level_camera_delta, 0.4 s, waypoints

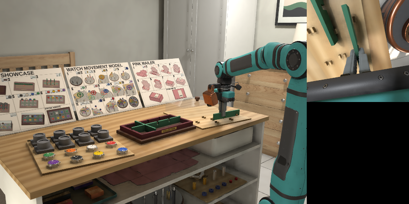R 353 432 1545, 0 100 1, 53 1 -85, 7. Base. Camera 485, 0 23 97, 100 -1 0

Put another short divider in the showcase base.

R441463479500529500493 B500500500
